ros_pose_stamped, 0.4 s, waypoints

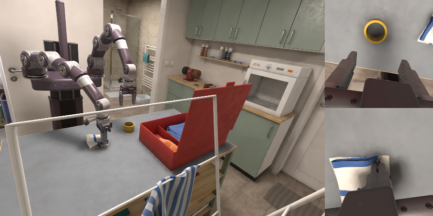R 552 73 871, 2 3 -100, 100 1 2, 2. L 458 263 1045, -1 -1 -100, 1 -100 1, 80. Base. Camera 1373 -227 1462, -70 61 -38, 61 78 13
right_pose: {position: {x: 0.5524, y: 0.0727, z: 0.8710}, orientation: {x: -0.704, y: -0.710, z: -0.019, w: 0.005}}
right_gripper: {position: 0.0024}
left_pose: {position: {x: 0.4578, y: 0.2626, z: 1.0453}, orientation: {x: 1.000, y: 0.003, z: -0.004, w: 0.003}}
left_gripper: {position: 0.0803}
base: {forward: 0.0000, left: 0.0000, turn_left: 0.000}

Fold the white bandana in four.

right_pose: {position: {x: 0.5565, y: 0.0738, z: 0.8636}, orientation: {x: -0.704, y: -0.710, z: -0.021, w: 0.005}}
right_gripper: {position: 0.0055}
left_pose: {position: {x: 0.4577, y: 0.2624, z: 1.0453}, orientation: {x: 1.000, y: 0.003, z: -0.004, w: 0.002}}
base: {forward: 0.0000, left: 0.0001, turn_left: 0.000}
